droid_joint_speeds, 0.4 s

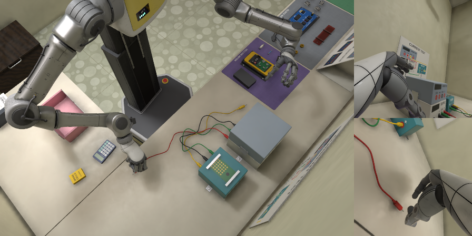R joints -14 72 -48 120 -20 -63 76, 357 -493 54, 0 -45 -89, 100 -6 3, 10, tips 17 32 122, 18 70 123, 7 47 80, -11 44 71. L joints 27 19 5 60 117 -77 -50, 652 155 167, -10 -95 -30, -68 29 -67, 104, tips 9 10 133, 25 -112 135, 6 -113 135, -11 -113 131. Torso joints 864. Camera 758 -590 1234, -30 30 -91, 81 59 -7

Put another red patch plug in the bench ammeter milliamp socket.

[0.05, -0.19, -0.09, -0.28, -0.12, 0.09, 0.06, 0.90, 0.000, 0.000, 0.000, 0.000, 0.000, 0.000, 0.000, 0.000, 0.000, 0.000, 0.000, 0.000, 0.00, 0.00, 0.00, 0.00, 0.00, 0.00, 0.00, 0.00, 0.000, 0.000, 0.000, 0.000, 0.000, 0.000, 0.000, 0.000, 0.000, 0.000, 0.000, 0.000, 0.000]
